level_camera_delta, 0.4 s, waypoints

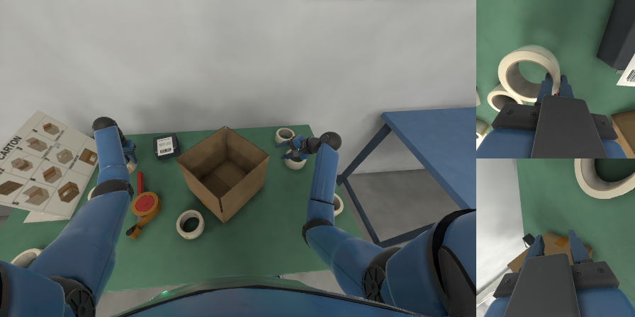R 202 630 525, -58 71 41, 49 70 -53, 50. L -511 685 508, -3 100 1, 98 3 19, 17. Base. Camera 768, 0 80 61, 100 0 0

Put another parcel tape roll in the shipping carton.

R517512552535445436500 L500499500500500500483 B500500500
